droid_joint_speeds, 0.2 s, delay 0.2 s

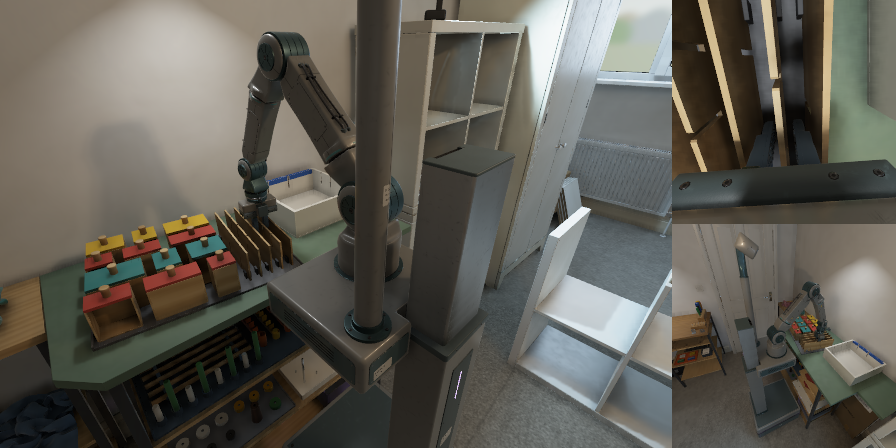R joints -3 37 1 117 -2 25 15, 504 34 68, 0 0 -100, -16 -99 0, 20. Torso joints 612. Base. Camera -382 501 617, 65 -59 -48, -68 -74 -2

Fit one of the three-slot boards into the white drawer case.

[0.00, 0.00, 0.00, 0.00, 0.00, 0.00, 0.00, 1.00, 0.000, 0.000, 0.000, 0.00]
